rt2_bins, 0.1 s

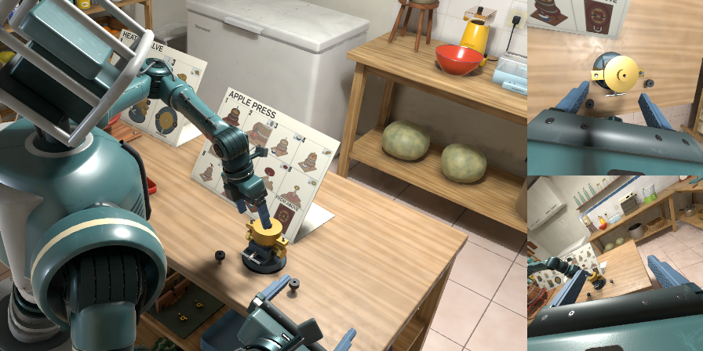R 328 -344 357, 81 56 -18, 50 -82 -28, 110. L 443 133 146, 29 -11 -95, 24 -96 18, 88. Base. Camera 3 -795 949, 37 75 -55, 92 -39 8

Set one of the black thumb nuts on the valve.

0 128 128 128 128 128 128 0 118 131 125 122 138 165 51 128 128 128
